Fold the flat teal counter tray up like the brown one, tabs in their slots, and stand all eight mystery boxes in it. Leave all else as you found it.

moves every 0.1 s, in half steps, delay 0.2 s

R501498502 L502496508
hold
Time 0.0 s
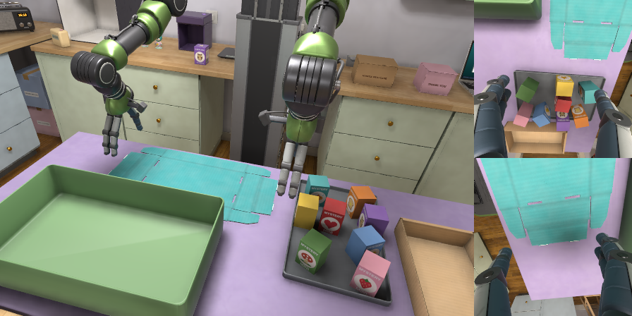C535 R424621445500600500472500404126t500425646i512574647m488574647e448534504 L535599386500600500528500596126t500575645i512426647m488426647e551504444

hold
hold
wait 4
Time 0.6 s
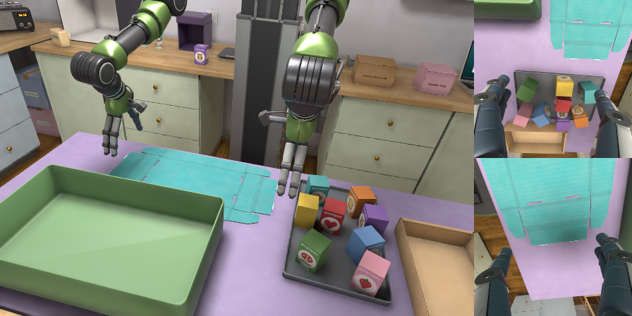C535 R423621445500600500472500404126t500425646i512574647m488574647e448534503 L534599386500600500528500596126t500575645i512426647m488426647e551503444

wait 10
R503496501498502501500t500501500i500499500m500499500 L502494504498502501500t500499500i500501500m500501500
R508492489494506501500 L495490496490510503500t500491500i500509500m500509500
R513488474489514504500 L489486488482518505500t500488500i500512500m500512500
R517486464484518504500 L484484484476524506500t500489500i500511500m500511500
R523484458484524504500 L480482479473530508500t500489500i500511500m500511500
R542482456486536503500 L472480486472552506500t500489500i500511500m500511500
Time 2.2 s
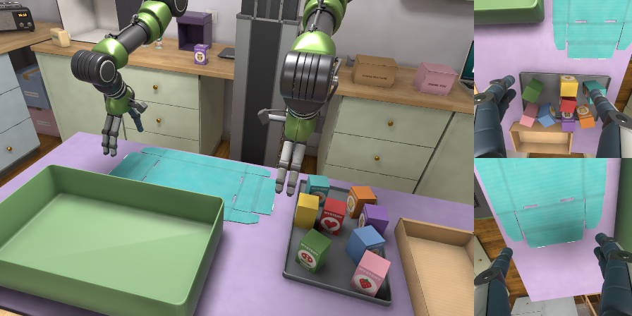C535 R425620441498600495467495406126t500426646i512572647m488572647e449535504 L533598384498600493535507593110t500564646i512437647m488437647e552514450

R566480455491550500500 L466480500470578503500t500489500i500511500m500511500
R592478464498562496500 L465484528477598495500t500489500i500511500m500511500
R609480475507568492500 L473488556486606487500t500489498i500511497m500511497
R619480488512568489500 L480492581498606480500t500489494i500511493m500511493
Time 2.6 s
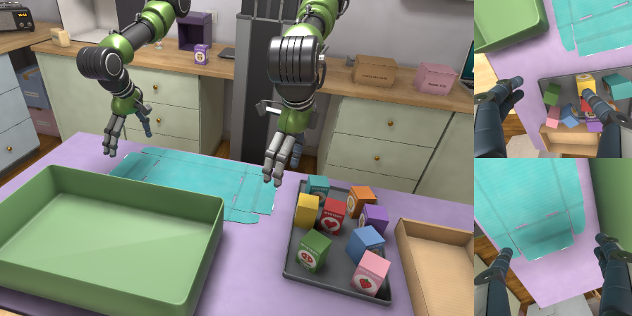C535 R434617434495599490445489417126t500426646i512573647m488573647e452535504 L528595382490597480566521572085t500552646i512449647m488449647e551525462

R623480492516568487500 L488496600505602477500t500488489i500512488m500512488
R621478484512570489500 L494500615512596473500t500487485i500512486m500512486
R617476473508572493500 L497500624514590472500t500489489i500511490m500511490
R613474461503574496500 L498496631516584471500t500489494i500511495m500511495
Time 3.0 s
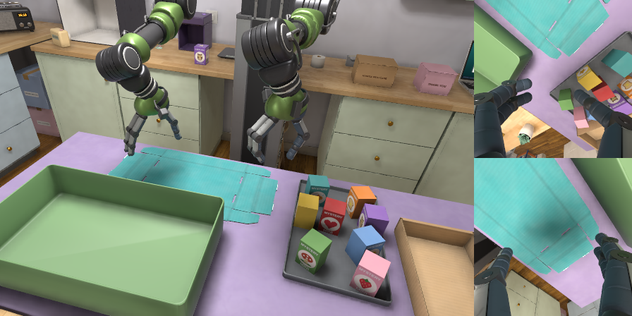C535 R453614431498600498418498443126t500426646i512573647m488573647e457536505 L525595396491599486596512524054t500537636i512465636m488465636e551536478

R614474458501574497500 L500490634517580473500t500500499i500500499m500500499
R611474458499574498500 L502484638518578474500t500490495i500508497m500508497
R609474457499572498500 L504482637517576477500t500497498i500502499m500502499
R602476458499568498500 L499484624511580483500t500488495i500509497m500509497
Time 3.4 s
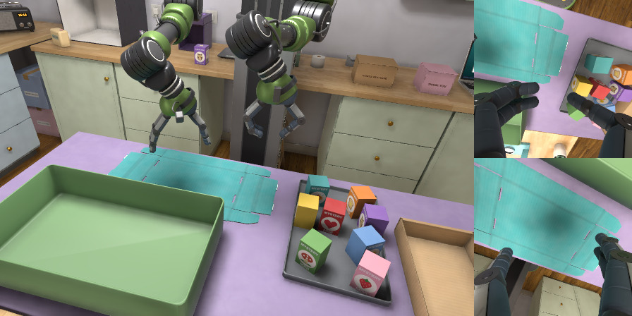C535 R471611425499600500402499481126t500426646i512573647m488573647e463538506 L524594418503600497598497479039t500529630i512472631m488472631e554544495

R594478463499562498500 L492486607504586486500t500500502i500502501m500502501
R581480469499554498500 L487486594501590493500t500496499i500504499m500504499
R565484476499544498500 L484486588498594496500t500503503i500498502m500499502
R542490484499528498500 L485486586497594499500
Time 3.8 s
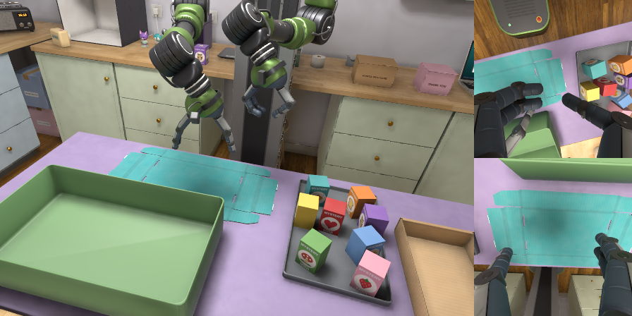C535 R487607418499600500401499517126t500426646i512573647m488573647e468538507 L523591436510599497577490437026t500522628i512478630m488478630e563549511

R521494493 L485486586496594502500i500498501m500498501
L485486586496594505500
L485486586496594505500
L484486584496592505500
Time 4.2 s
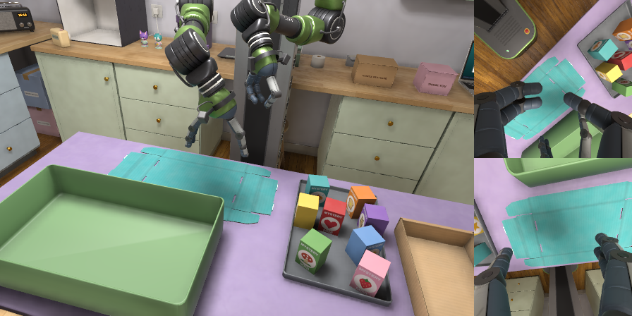C535 R492606416500600500404500529126t500426646i512573647m488573647e470538507 L520589449507599491535489407029t500523630i512477631m488477631e576550524

L486488578496588505500
L488488566497574506500
L489490551497558506500
L493494533497536504500
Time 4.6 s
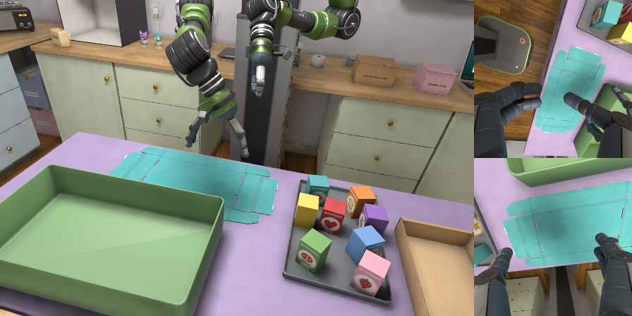C535 R492606416500600500404500529126t500426646i512573647m488573647e470538507 L518588461500599487487487402029t500524630i512477630m488477630e591548534

hold
hold
hold
hold
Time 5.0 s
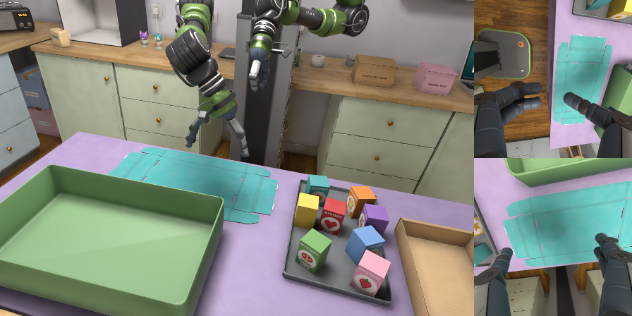C535 R492606416500600500404500529126t500426646i512573647m488573647e470538507 L517587465496599486472485405029t500524630i512477630m488477630e596546536

hold
hold
hold
R500498504 L500498504
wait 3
R499498503 B500499500
B501491503
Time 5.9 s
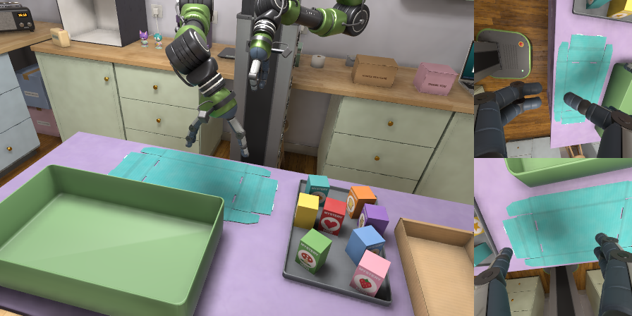C535 R492606417500600500404500529126t500426646i512573647m488573647e470538507 L517587466496599486472486405029t500524630i512477630m488477630e596546536

B502476508
B504461512
B505453514
B505452514
